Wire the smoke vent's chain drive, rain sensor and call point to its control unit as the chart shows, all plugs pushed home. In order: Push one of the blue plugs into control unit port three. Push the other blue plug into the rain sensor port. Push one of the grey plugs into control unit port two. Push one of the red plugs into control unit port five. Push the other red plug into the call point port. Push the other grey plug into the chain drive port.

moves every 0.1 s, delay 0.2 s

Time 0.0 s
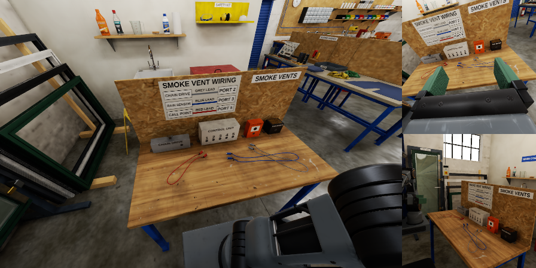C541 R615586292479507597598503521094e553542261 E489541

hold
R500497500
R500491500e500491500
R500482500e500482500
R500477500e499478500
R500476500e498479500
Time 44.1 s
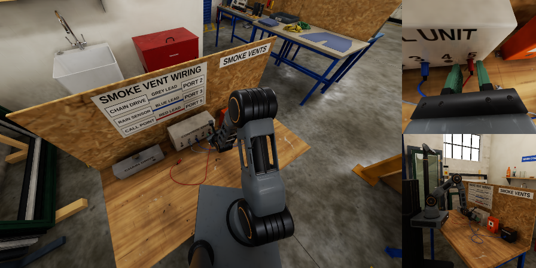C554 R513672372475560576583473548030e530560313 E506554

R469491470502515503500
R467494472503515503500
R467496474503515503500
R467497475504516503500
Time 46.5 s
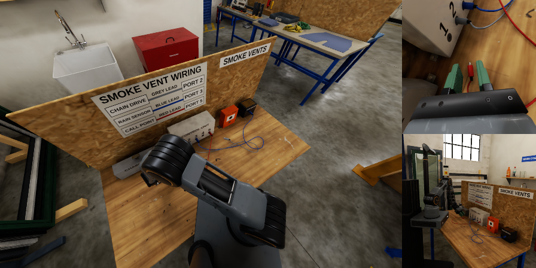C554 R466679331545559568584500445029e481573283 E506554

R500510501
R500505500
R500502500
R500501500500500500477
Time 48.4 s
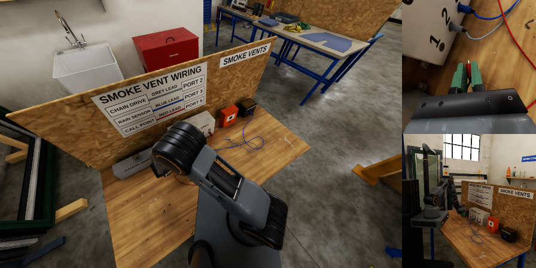C554 R476678337540571558587491452012e489566289 E506554

R542497520484489508500
R543497521486488510500
R544498522490487511500
R543499523493487511500
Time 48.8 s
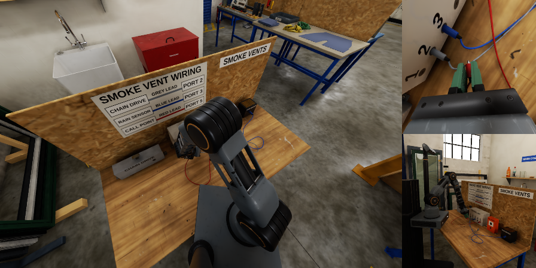C554 R494676345525588541594487470012e508556297 E506554

R540499523497488511500
R537498523501488511500
R534498522504488509500
R532499522506489508500
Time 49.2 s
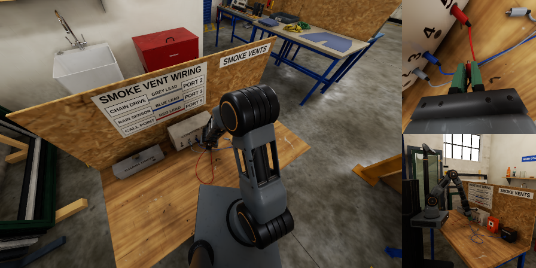C554 R513675355502595532599501490012e526552303 E506554

R533499523509489507500
R535499525512488507500
R537499529515487506500
R538500530517486504500
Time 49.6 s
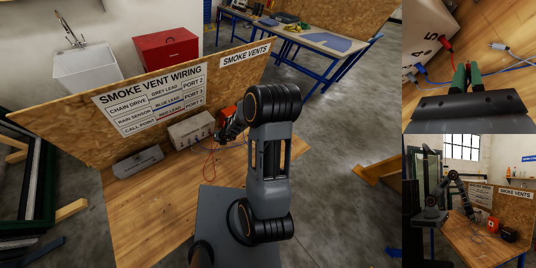C554 R526675364485592537599513506012e539554308 E506554

R537501531520486502500
R535501531521487500500
R529502530520489499500
R522503527518490498500
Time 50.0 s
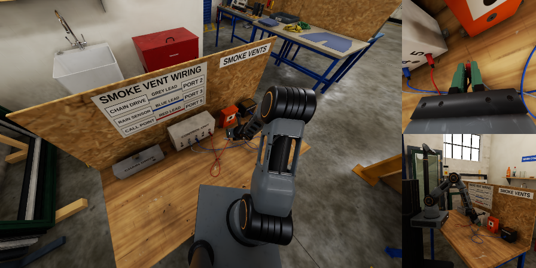C554 R544675378467577555593516533012e554560314 E506554

R512504523514492498500
R505505519510494498500
R501504511505497499500
R499502504502499500500
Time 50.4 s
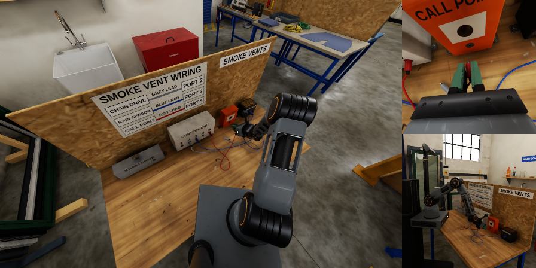C554 R554677390459561568587503550012e563570320 E506554

R499500501
hold
hold
R497499503499500500500
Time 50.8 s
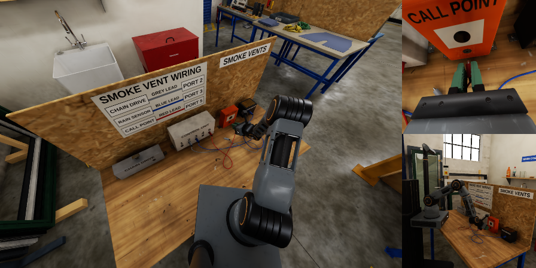C554 R554678394457558569585500552012e564573321 E506554

R495497507
R494497509
R494499509
R495500508
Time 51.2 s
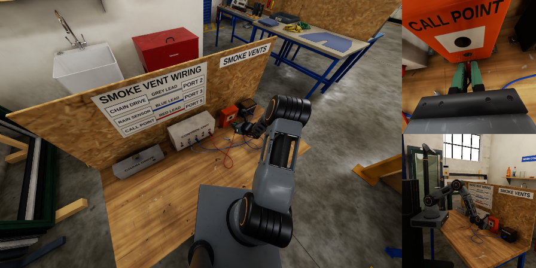C554 R552677396457558569585500552012e563573322 E506554

R496500507
R494500509500500499500
R492500512
R493500512
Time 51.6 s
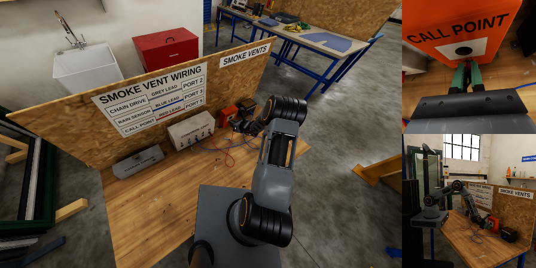C554 R550677399457559569585501552012e561574323 E506554

R495500508
R498498503
R499498500
hold
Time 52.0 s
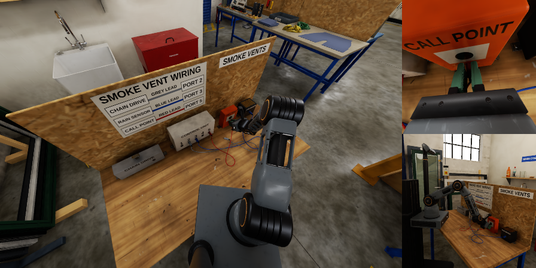C554 R549677400458560568585500552012e559575324 E506554

R499499500
R500499500
hold
R499499500500499501518
hold
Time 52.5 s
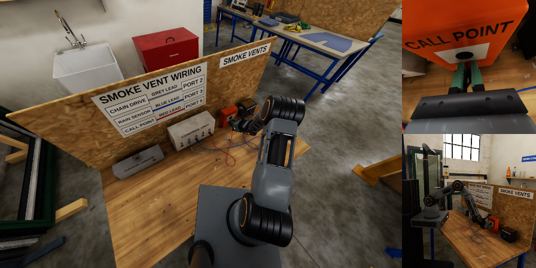C554 R550677400458559569585500552012e560575323 E506554

hold
hold
hold
hold
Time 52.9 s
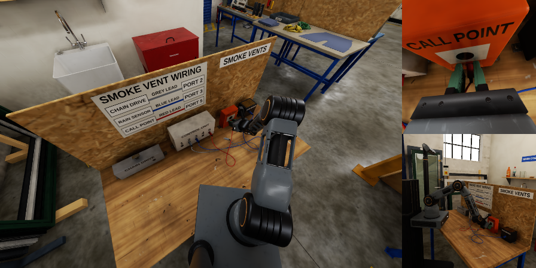C554 R549677400457559568585500553025e560575323 E506554

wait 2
R504493495500501500500
R507486488
R507479479501498500500
R505476472501493500500
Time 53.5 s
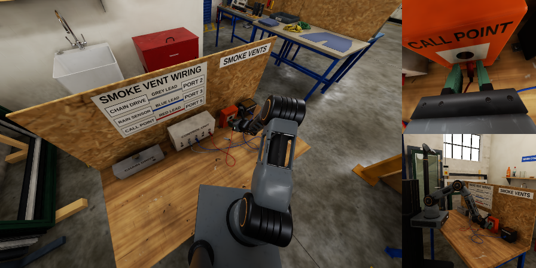C554 R550676399457559569585500552030e561573322 E506554

R499481469502484499500
R492490469502476499500
R488499472501472500500
R486505475501471500500
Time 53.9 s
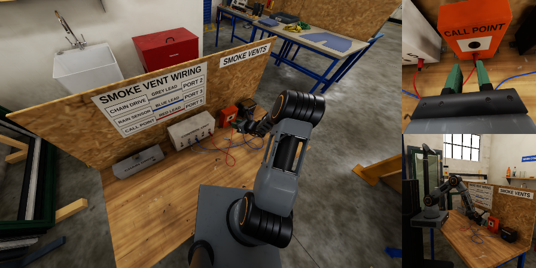C554 R552667388450558565578498562030e563564315 E506554

R487510479500473500500
R489513484499477500500
R492515489498483501500
R495516492498489501500
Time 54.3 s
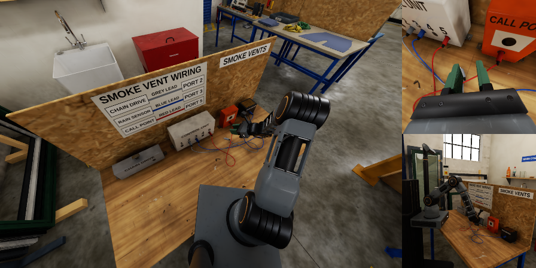C554 R546668377429557540547497588030e566567316 E506554

R498511496499494501500
hold
hold
R500500500
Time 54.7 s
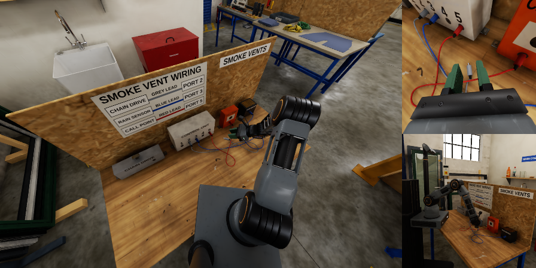C554 R544674373422557525530499595030e568573320 E506554

hold
hold
R496507500499500500492
R492515499
R492521499
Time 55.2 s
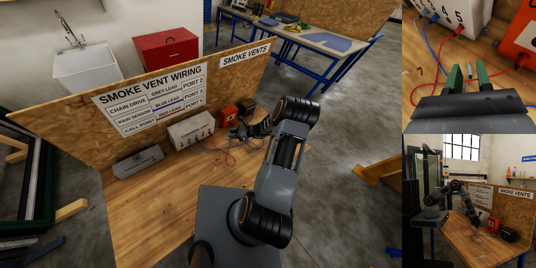C554 R544675373422557525530499595030e568573320 E506554

R495521500500500499500
R497517500
R499510500
R501505500
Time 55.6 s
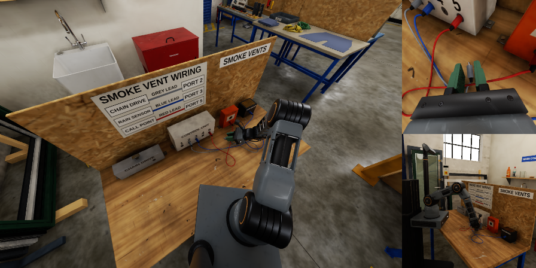C554 R541683373422558524530500596022e567578323 E506554

hold
hold
R500500500500501500478
hold
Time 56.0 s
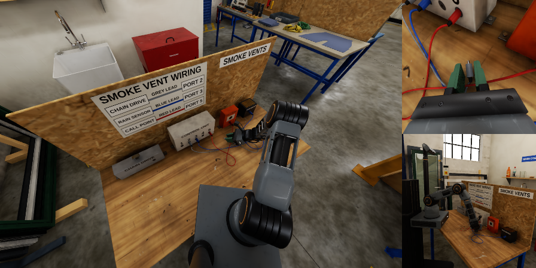C554 R541685373422558524530500596022e567581324 E506554

hold
hold
hold
hold
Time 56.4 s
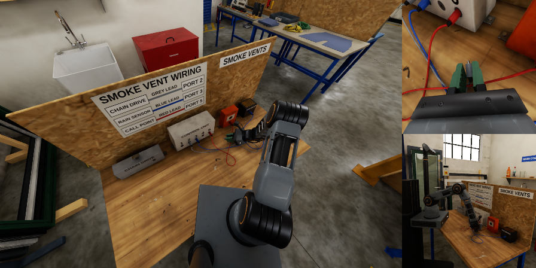C554 R541685373422558525530500595016e567581324 E506554

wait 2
R499491499
R497483498499500498500
R488482491494502495500
R477485484489504491500
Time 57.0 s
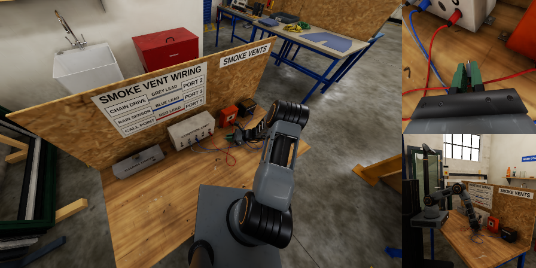C554 R541684373422558525530500595012e567579323 E506554

R469488478485505488500
R464492474483506485500
R462495472485507484500
R460496471488508483500
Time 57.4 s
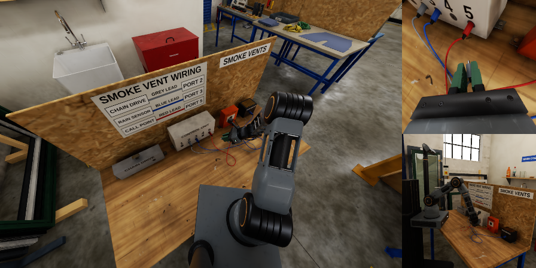C554 R532677367432570519536510593012e558567318 E506554

R459496471492508482500
R458497472496507482500
R457498472499507484500
R457499473503507486500
